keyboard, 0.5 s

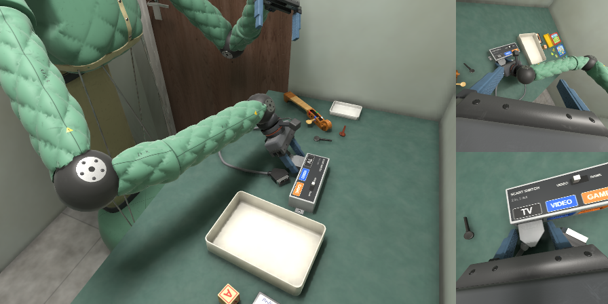R 167 696 692, 53 81 -26, -43 -1 -90, 62. L 111 342 842, -8 63 -77, -86 -44 -27, 110. Camera 725, -5 68 73, 100 7 0

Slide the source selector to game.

R> a3 r17 w1 x4
